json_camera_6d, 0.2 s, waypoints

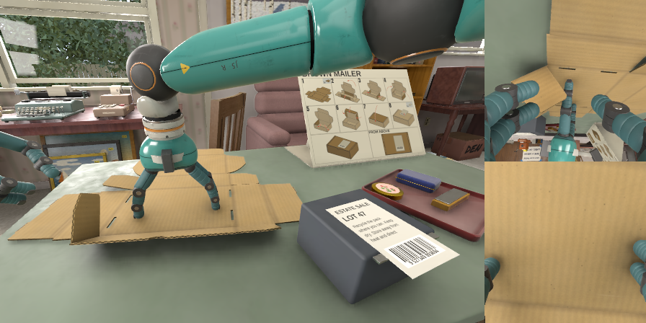R -123 84 400, -2 87 49, 97 -11 23, 125, tips 0 -71 146, 12 70 146, -12 70 146. L -322 28 321, 65 64 40, -17 -39 91, 48, tips 0 33 146, 12 -32 147, -12 -32 147. Base. Camera 251, 0 -92 -39
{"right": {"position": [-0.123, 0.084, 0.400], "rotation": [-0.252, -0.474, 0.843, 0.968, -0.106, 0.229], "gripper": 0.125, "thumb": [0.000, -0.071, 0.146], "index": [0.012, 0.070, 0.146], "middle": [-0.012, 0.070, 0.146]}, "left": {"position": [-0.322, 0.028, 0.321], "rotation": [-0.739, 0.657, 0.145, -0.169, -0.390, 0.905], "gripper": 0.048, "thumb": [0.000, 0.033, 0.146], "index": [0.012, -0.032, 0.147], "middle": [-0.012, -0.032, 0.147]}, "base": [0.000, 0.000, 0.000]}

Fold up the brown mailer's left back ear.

{"right": {"position": [-0.125, 0.095, 0.400], "rotation": [-0.302, -0.468, 0.830, 0.953, -0.126, 0.276], "gripper": 0.110, "thumb": [0.000, -0.067, 0.147], "index": [0.012, 0.070, 0.146], "middle": [-0.012, 0.049, 0.152]}, "left": {"position": [-0.342, 0.023, 0.319], "rotation": [-0.840, 0.405, 0.360, 0.070, -0.576, 0.814], "gripper": 0.021, "thumb": [0.000, 0.015, 0.142], "index": [0.012, -0.018, 0.145], "middle": [-0.012, -0.019, 0.144]}, "base": [0.000, 0.000, 0.000]}
